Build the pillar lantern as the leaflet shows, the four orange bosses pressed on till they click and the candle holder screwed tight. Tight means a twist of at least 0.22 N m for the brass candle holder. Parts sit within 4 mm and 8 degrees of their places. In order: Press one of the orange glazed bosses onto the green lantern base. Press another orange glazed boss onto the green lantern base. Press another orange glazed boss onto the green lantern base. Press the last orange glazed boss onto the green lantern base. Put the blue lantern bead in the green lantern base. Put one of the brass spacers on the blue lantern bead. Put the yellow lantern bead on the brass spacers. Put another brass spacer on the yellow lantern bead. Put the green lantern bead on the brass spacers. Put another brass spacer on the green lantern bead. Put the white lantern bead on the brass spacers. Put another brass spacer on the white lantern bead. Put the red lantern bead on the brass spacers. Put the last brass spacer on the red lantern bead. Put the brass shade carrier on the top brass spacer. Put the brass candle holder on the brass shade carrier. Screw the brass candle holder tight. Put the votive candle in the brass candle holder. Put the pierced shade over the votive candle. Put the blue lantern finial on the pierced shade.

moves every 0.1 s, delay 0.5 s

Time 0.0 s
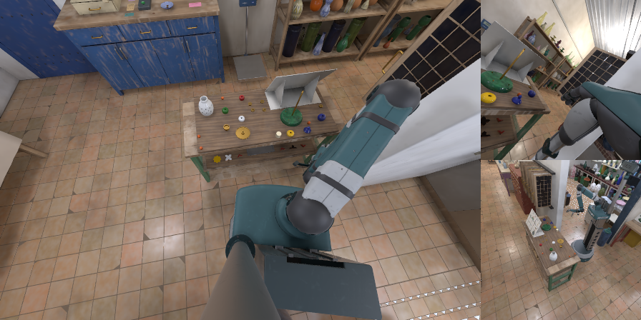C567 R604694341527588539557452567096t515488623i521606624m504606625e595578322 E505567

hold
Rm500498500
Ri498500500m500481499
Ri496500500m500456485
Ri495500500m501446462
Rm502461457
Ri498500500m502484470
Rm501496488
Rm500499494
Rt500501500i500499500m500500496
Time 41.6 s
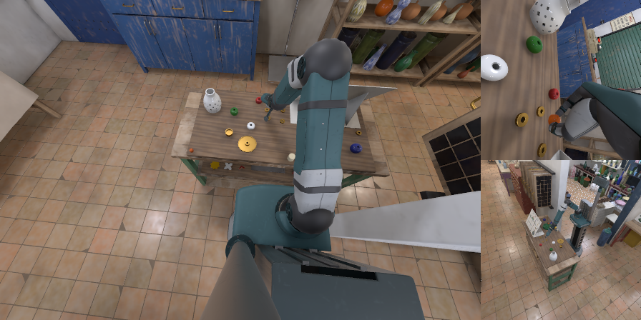C567 R547681409539588526446499584008t515530624i516560625m507545563e545559327 E505567

R549499474499511500500
R549500474500511500500
R550502475500512500500
R549505476500512500500
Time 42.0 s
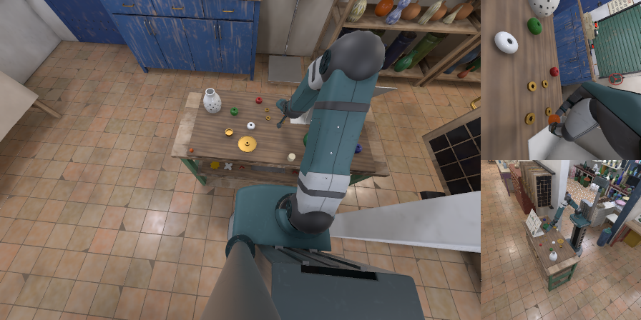C567 R566679396543588521457499590008t515530624i516560625m507545563e553553321 E505567

R545512478500510499500
R539519482500509499500
R526520488499506500500
R513516494
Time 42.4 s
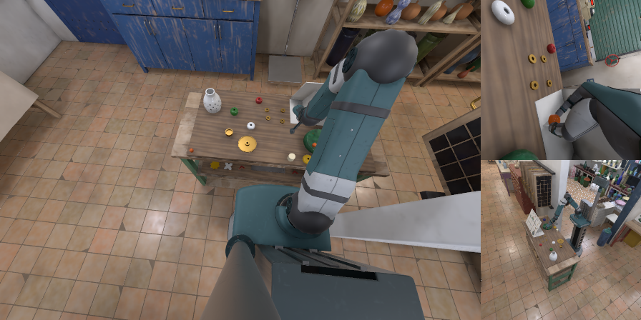C567 R589679383545588512476500597008t515530624i516560625m507545563e565550316 E505567

R505508497500501499500
R502502499
hold
hold
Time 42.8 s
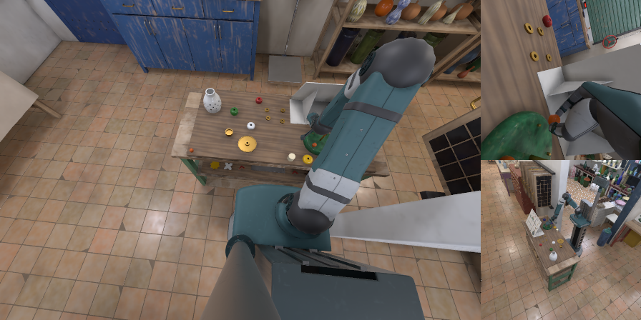C567 R603685376546588506488500599008t515530624i516560625m507545563e572553316 E505567

R500501501
hold
R499502501500500500500
R499503502
R499505502
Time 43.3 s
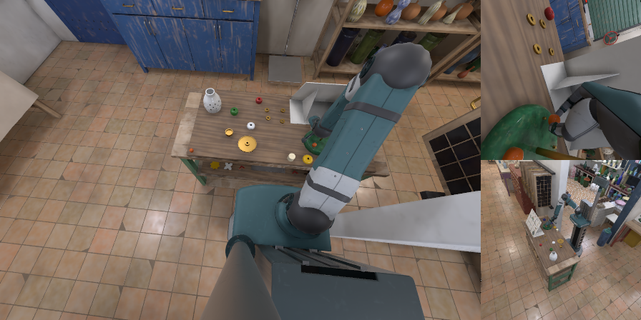C567 R605688375547588505489500599008t515530624i516560625m507545563e575556318 E505567

R500506501
R500508500t503517494
R500509500
R500510500
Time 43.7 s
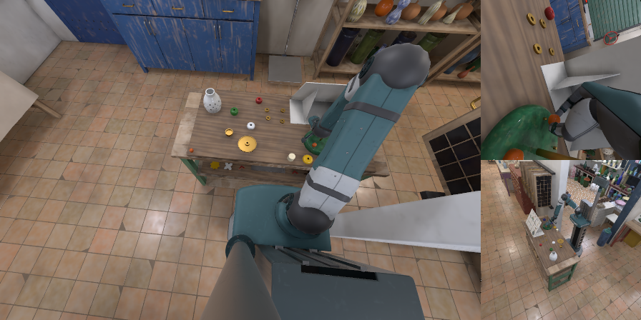C567 R605688375547588505489500599008t515530624i516560625m507545563e575556319 E505567

R500509500
R500508500
R500510500
R500509500
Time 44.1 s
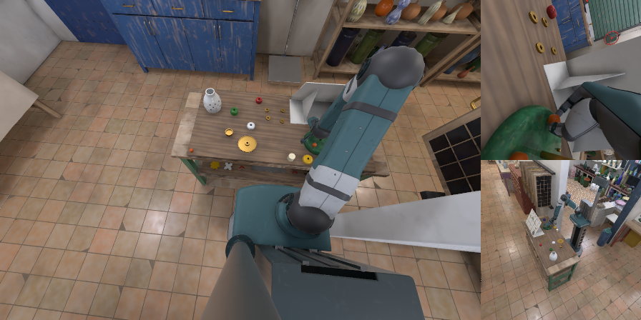C567 R605692376547588505489500599007t516530624i516560625m507545563e576559320 E505567

Rt502517495
hold
hold
R500502501t501509498i501491497
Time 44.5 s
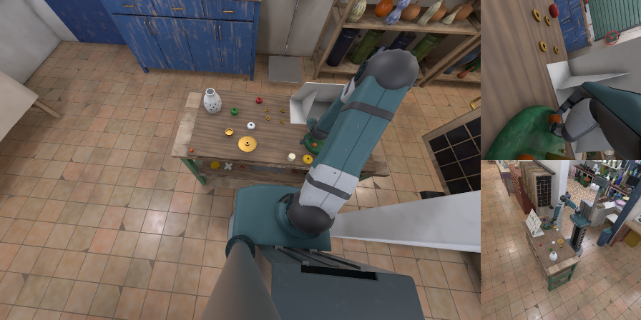C567 R605694376547588506489499599008t515530623i516560625m507545563e577561323 E505567

R500497501t501500500i500499500
R497493501500500501500t500498500i500502500
R493489500501501503500t500496500i500504500
R489485501502504506500t500493500i500510500m500500502
R487484502502507509500t500495500m500497504
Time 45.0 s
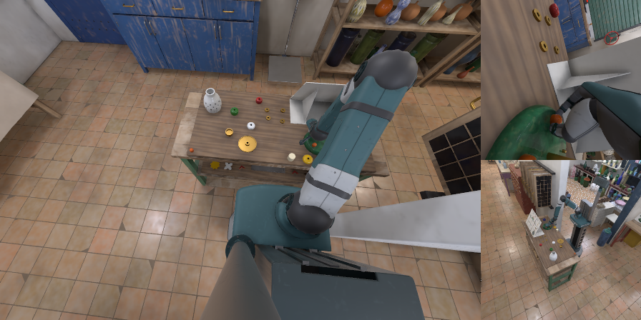C567 R605694376547588506489499599008t514530623i516560625m507545563e577562323 E505567

R487486503503509511500m500498507
R487488504504511512500t501499501m500499507
R487489504503512513500m500501506
R488490505503512513500m499501504
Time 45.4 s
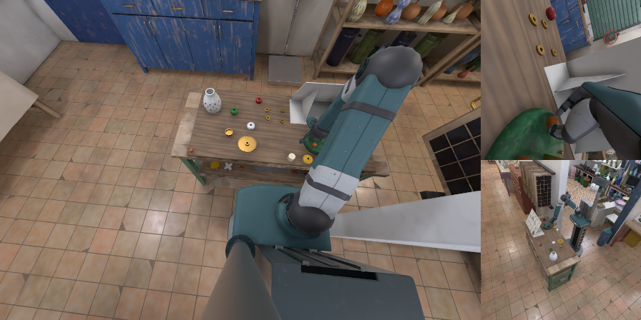C567 R603691376544589506490498600013t514526624i516564625m507545563e575559321 E505567

R488492504503512512500
R489493504503512512500
R489492504503512512500
R489492504503512512500
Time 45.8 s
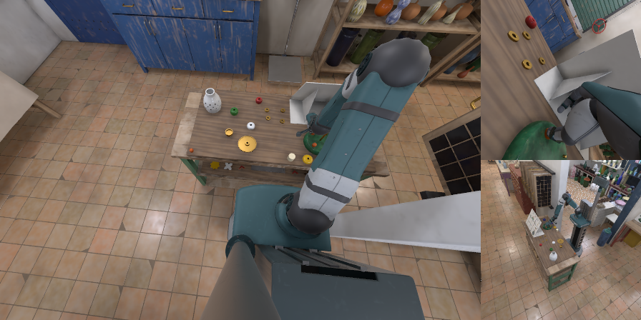C567 R597685377530595505506493600020t515522624i515571625m507542571e571554317 E505567

R489492505503512512500
R489493505502512512500
R490493504502512512500
R490493504503512511500
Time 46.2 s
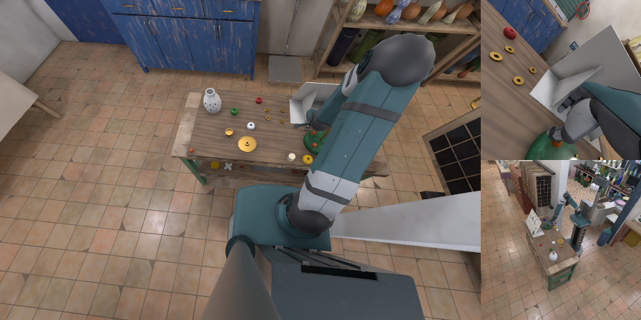C567 R591681379512599506525491596021t515522625i516571625m506543574e569551315 E505567

R491493505503511511500
R492494504502510510500
R494496503501508507500
R496497502501505504500
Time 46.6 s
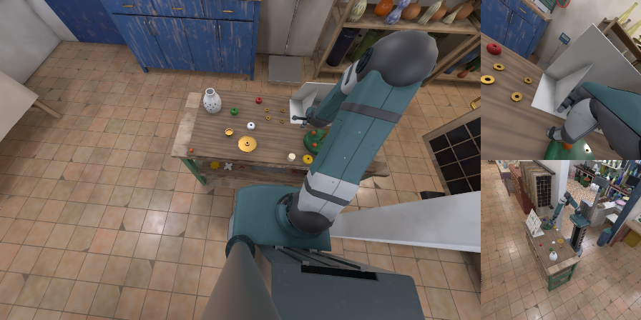C567 R586678381495599509544494590021t515522625i516572625m506543574e567548313 E505567

R498498501501502502500
hold
hold
hold
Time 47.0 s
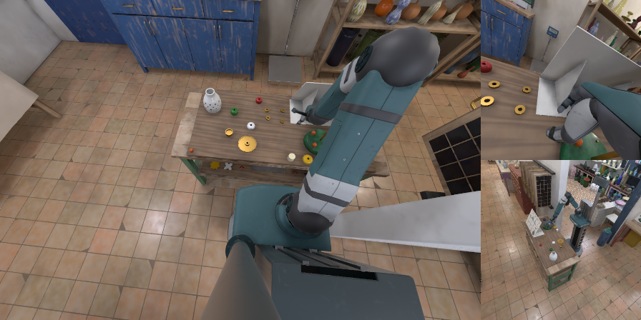C567 R582675383481597515559499581021t515522625i516572625m506543574e564547312 E505567

B500500506
B500500517
B500500530
R499500500 B500500542
B500500552
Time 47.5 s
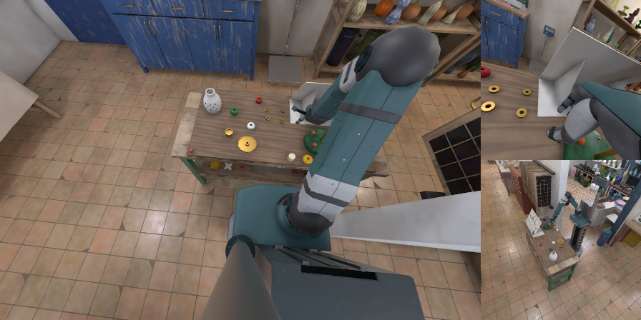C567 R581675383480597516561500580021t515522625i516572625m506543574e564546312 E505567

B500500561
R499500500 B500500567
B500500573
B500500576
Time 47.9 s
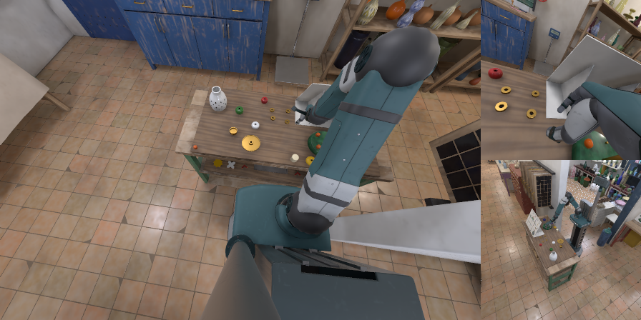C567 R581675383480597516561500580021t515522625i516572625m506543574e564546312 E505567

B500500577
B500500576
B500500573
B500500568
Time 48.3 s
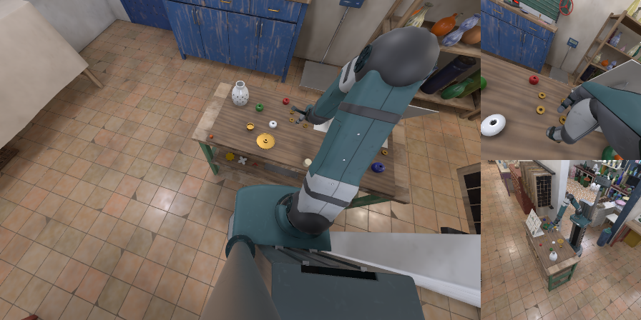C567 R580675384480597516560500580021t515522625i516572625m506543574e566547311 E505567

B500500561
B500500553
R500500500 B500500542
R501500500 B500500530
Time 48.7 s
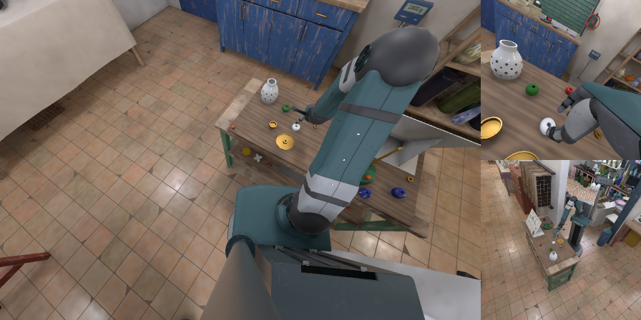C567 R581675384480597516560500580021t515522625i516572625m506543574e566547311 E505567

B500500519
B499500508
R501500500 B492500501
B479500499
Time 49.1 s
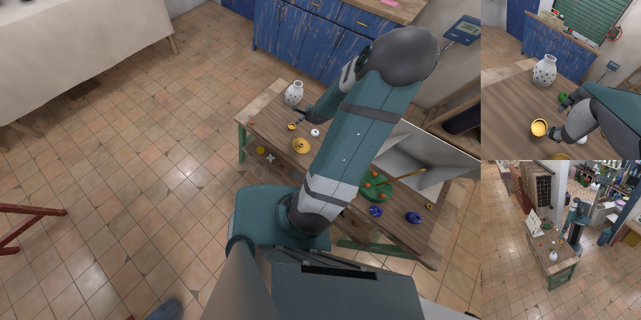C567 R581675384480597516560500580021t515522625i516572625m506543574e565546312 E505567

B465500499
R499498497 B454500500
B446500500
B440500500
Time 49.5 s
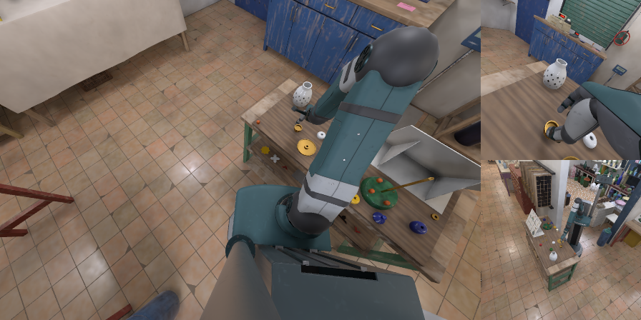C567 R581675383480597516561500580021t515522625i516572625m506543574e564547312 E505567

B439500500
B440500501
B445500501
B453500500
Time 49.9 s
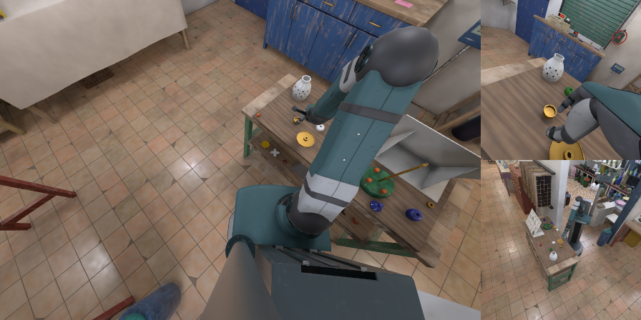C567 R581675383480597516561500580021t515522625i516572625m506543574e565547315 E505567

B464500500
B477500500
B490500500
hold
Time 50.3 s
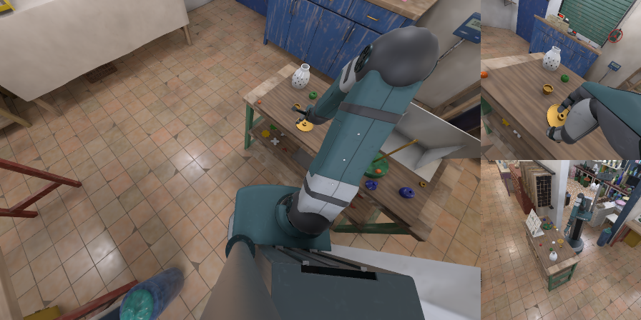C567 R581675384480597516561499580021t515522625i516572625m506543574e565547315 E505567

hold
hold
hold
hold
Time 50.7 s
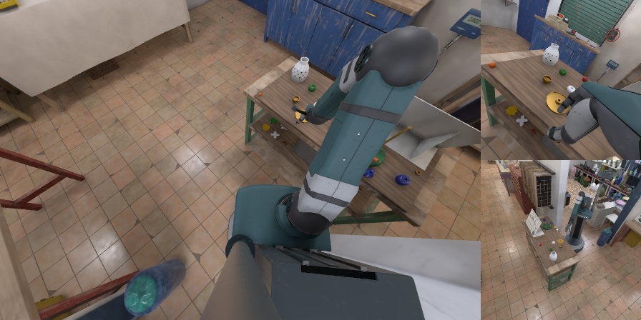C567 R581675384480597516561499580021t515522625i516572625m506543574e564547312 E505567

hold
E492496
E469485
E436469
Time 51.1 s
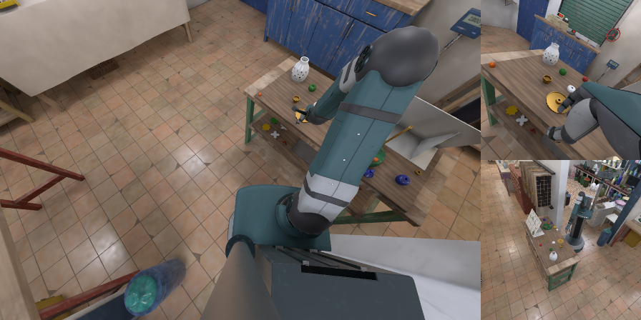C567 R581675384480597516561499580021t515522625i516572625m506543574e564547312 E505567

E404453
E384443
E382442
E397450
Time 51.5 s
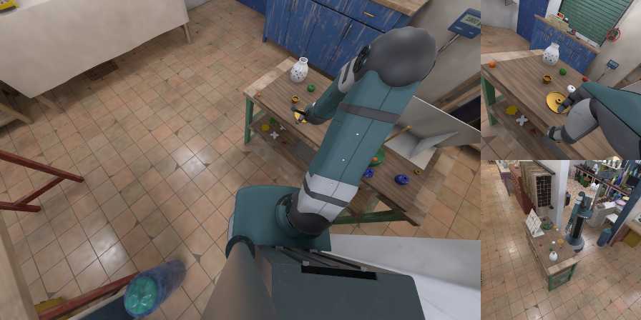C566 R575675386479597515557500582021t515522625i516572625m506543574e561547314 E503566

E428465
hold
hold
hold
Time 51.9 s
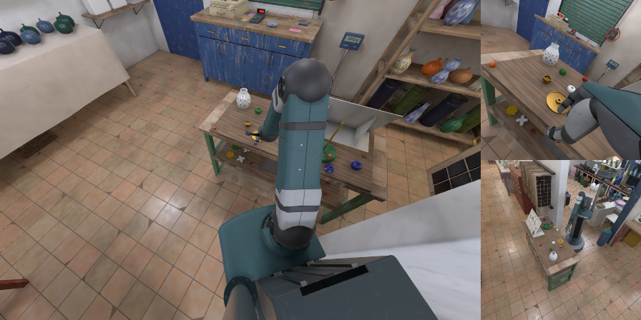C553 R503679400475597505517500599021t515522625i516572625m506543574e521551329 E478553

hold
hold
hold
R500499500
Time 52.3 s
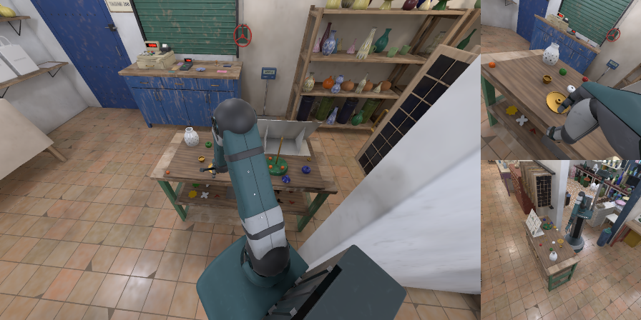C546 R462681394474597498492500600021t515522625i516572625m506543574e497553329 E464546

R499494501
R497487502
R485481507500498500500
R471480511500495500500
R460485515500493499500
R453493516500493500500
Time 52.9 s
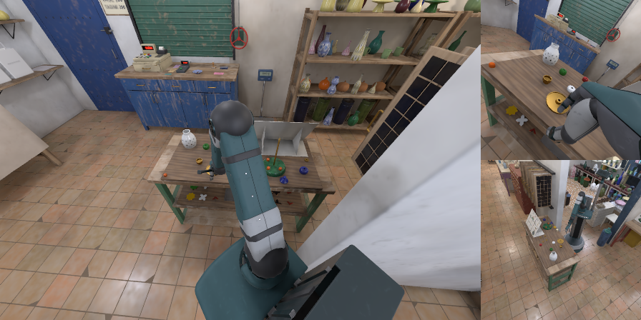C546 R461681394474597498491500600021t515522625i516572625m506543574e497553329 E463546

R451501515500493500500
R451508513500493500500
R453514512500494500500
R455517511500495501500
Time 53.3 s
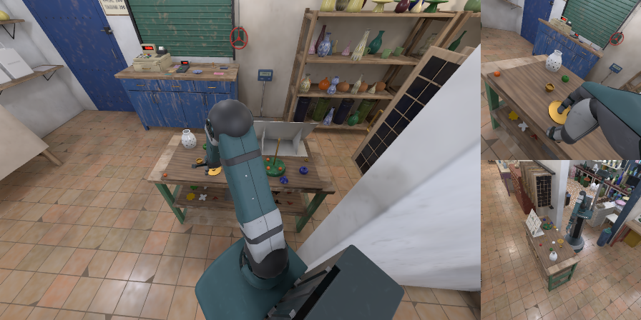C546 R452673397475597497487500599021t515522625i516572625m506543574e496551326 E463546

R455519511500495501500
R454521511501495501500
R454522512501495501500
R454522512501495501500
